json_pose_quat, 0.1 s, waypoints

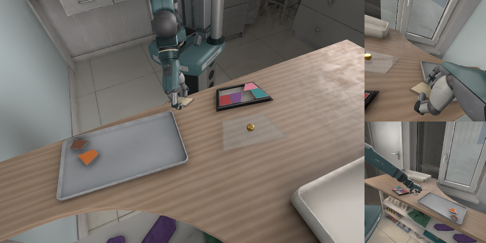R 391 309 62, -9 29 -95, 95 30 0, 17, tips 17 24 107, 17 68 108, 6 44 67. Base. Camera 735 601 530, -46 -42 -78, -58 81 -9
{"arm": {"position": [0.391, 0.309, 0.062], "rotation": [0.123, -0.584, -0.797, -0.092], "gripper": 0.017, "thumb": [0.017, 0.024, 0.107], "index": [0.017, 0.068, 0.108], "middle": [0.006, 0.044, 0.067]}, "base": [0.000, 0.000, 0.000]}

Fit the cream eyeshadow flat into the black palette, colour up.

{"arm": {"position": [0.255, 0.384, 0.054], "rotation": [0.147, -0.449, -0.878, -0.074], "gripper": 0.002, "thumb": [0.017, 0.026, 0.105], "index": [0.017, 0.065, 0.107], "middle": [0.006, 0.044, 0.066]}}
